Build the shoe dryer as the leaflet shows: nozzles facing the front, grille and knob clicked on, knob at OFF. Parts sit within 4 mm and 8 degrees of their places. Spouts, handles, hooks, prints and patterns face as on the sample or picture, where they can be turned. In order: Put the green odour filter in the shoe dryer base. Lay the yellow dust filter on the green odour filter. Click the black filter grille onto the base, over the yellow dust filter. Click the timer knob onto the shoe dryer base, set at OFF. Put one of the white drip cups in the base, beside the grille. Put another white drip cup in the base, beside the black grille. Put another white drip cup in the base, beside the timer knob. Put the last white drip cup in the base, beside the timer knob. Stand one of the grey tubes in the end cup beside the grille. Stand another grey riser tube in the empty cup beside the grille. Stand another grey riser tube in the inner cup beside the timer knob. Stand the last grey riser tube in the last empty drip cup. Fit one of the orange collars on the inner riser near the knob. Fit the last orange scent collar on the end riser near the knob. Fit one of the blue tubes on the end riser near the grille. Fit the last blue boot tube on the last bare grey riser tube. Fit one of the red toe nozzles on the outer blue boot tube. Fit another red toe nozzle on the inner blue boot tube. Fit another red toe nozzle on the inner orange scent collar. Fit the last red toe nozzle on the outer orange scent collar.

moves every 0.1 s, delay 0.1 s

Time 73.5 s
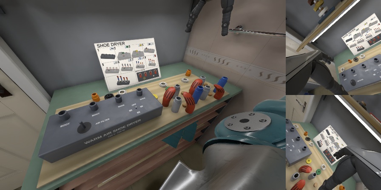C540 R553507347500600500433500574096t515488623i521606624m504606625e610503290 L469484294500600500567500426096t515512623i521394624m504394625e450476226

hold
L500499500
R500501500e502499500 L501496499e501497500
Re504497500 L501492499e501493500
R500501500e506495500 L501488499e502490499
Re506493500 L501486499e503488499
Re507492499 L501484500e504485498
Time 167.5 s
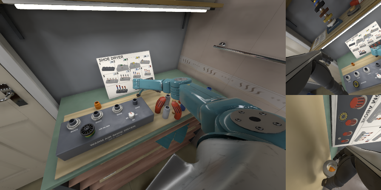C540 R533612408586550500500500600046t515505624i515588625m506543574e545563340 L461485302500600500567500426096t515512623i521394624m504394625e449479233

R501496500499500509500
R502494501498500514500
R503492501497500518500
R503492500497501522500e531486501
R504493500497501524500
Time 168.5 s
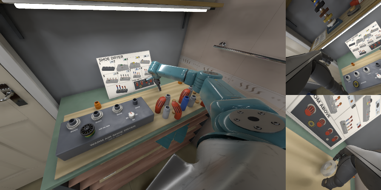C540 R534608408531595491500510600046t515505624i515588625m506543574e572554338 L461484302500600500567500426096t515512623i521394624m504394625e449479233

R505499501497503524500
R505500501497503524500
R506501500497503524500
R506502500497504524500
R505502501497504524500
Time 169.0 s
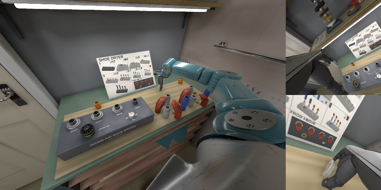C540 R535608408491598485500515599046t515505624i515588625m506543574e583551334 L461484302500600500567500426096t515512623i521394624m504394625e449479232

R505503501496504524500
R505505500496504524500
R504506500497505524500
R503505500497506523500
R504505500497506522500
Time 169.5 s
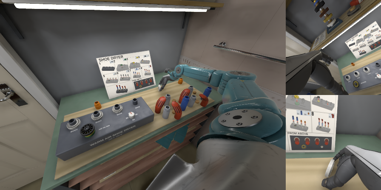C540 R536610408445581482500522598046t515505624i515588625m506543574e591550328 L461484302500600500567500426096t515512623i521394624m504394625e449479233

R503505500497505520500
R502505500498504517500
R501504499498503513500
R501503499498502510500
R500502499499502506500
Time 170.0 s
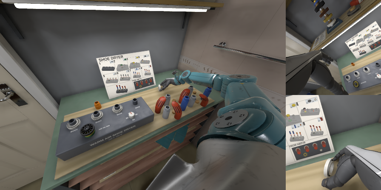C540 R536611408423562484500526597046t515505624i515588625m506543574e593553327 L461484302500600500567500426096t515512623i521394624m504394625e449479233

hold
R500499500500500501500
hold
hold
hold
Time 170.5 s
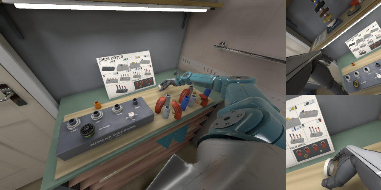C540 R536611408421560484500526597046t515505624i515588625m506543574e593553327 L461484302500600500567500426096t515512623i521394624m504394625e449479232

R499499501t500505500i500494500
R498499503
Rt500505500
Rt500504500i500495500
Rt500504500i500495500
Rt500504500i500495500
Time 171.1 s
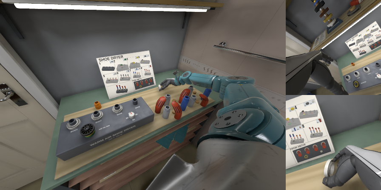C540 R536611409421560484500526597037t515510624i515581625m506543574e592554327 L461484302500600500567500426096t515512623i521394624m504394625e449479232

Rt501501500i501498500
Rt501505500i501495500m500500498
Rt501506500i501494500m500500497
R500499500t500507500i500493500m500500497
Rt500508499m500500497
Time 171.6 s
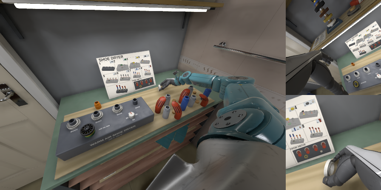C540 R536611409421560484500526597035t515511624i515579625m506544572e592554327 L461484302500600500567500426096t515512623i521394624m504394625e449479233

Ri501493499m500500497
Rm500500497
Rt500507500m500500497
R500499500
R499491499501500499500m500500497
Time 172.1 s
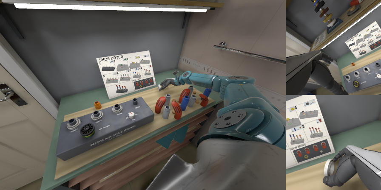C540 R536611409421560484500526597035t515512624i515579625m506544568e592554327 L461484302500600500567500426096t515512623i521394624m504394625e449479233

R497483496501500497500
R491476490500502492500
R486474484499505488500
R483478480501506486500
R481483478504505486500
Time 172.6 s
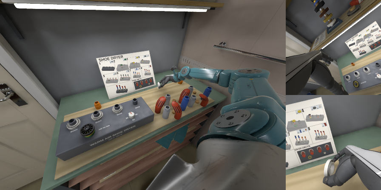C540 R532602405428568487506525597035t515511624i515579625m506544565e597544325 L461484302500600500567500426096t515512623i521394624m504394625e449479233

R479486477506503485500
R478487476507503483500
R477488476508502483500
R477490475510500483500
R478492476510497483500t502507500m500501499
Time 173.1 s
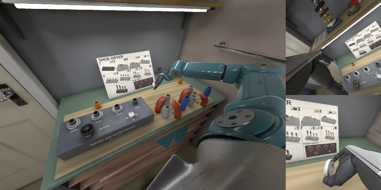C540 R522595393450587500518510598035t515511624i516579625m506544565e598540323 L461484302500600500567500426096t515512623i521394624m504394625e449479233

R478492477510495484500
R479493477510494484500
R479494477510493484500e480516513
R481494479509491484500e480515512
R482494480508490484500e479516511
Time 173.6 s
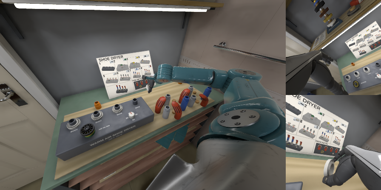C540 R511591380478596515509487599035t516511625i516578625m506545564e591549329 L461484302500600500567500426096t515512623i521394624m504394625e449479233

R483496480507489484500
R483496481507488484500
R484496482506488485500
R484496483505488485500
R484496484504487485500
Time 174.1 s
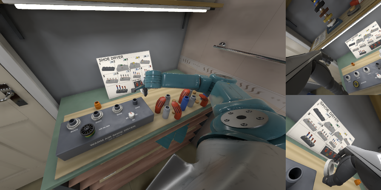C540 R503589370502596527483474595035t516511625i516578625m506545564e580556334 L461485302500600500567500426096t515512623i521394624m504394625e449479233

R485496484503487484500
R486496484503487484500
R486497484502487485500
R486497485501487485500
R486497485501487484500
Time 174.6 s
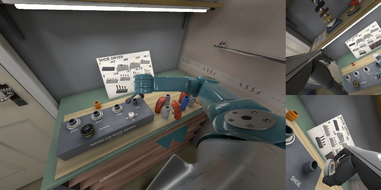C540 R495586361523590536451479584035t516511625i516578625m506545564e565560339 L461484302500600500567500426096t515512623i521394624m504394625e449479233

R487497486500488485500t499508499
R487497487499489485500e478495506
R489497488499490487500
R492498490499492490500
R494499493499494492500
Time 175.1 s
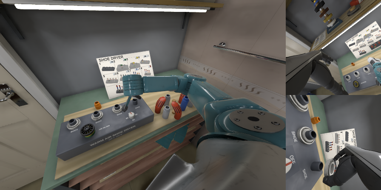C540 R489584355537582543432493573035t515512624i516579625m506545564e555559341 L461485302500600500567500426096t515512623i521394624m504394625e449479233

R496499496500496495500
R498499498500498498500
hold
R500500500t501507500
hold
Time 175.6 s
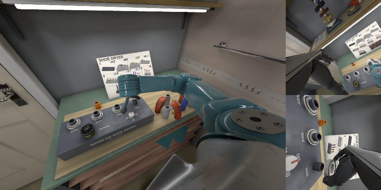C540 R488584353541579545427500568035t515512624i516579625m506545564e552559341 L461485302500600500567500426096t515512623i521394624m504394625e449479233

hold
R500503500
R501507500
R502510500
R501511500
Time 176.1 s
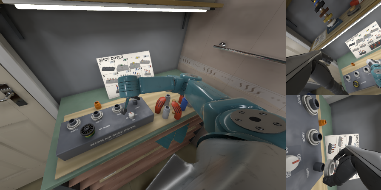C540 R488586353541580545427500568035t515511624i516579625m506545564e553560341 L461485302500600500567500426096t515512623i521394624m504394625e449479233

R500510500
R500507500
R500506500
R500506500
R500507500
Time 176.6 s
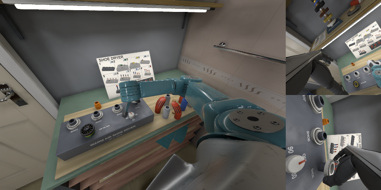C540 R488590353541579545427500568035t515511624i516579625m506545564e553561341 L461485302500600500567500426096t515512623i521394624m504394625e449479233

R500508499
R500509499
R500509500
R500509500
R500508500
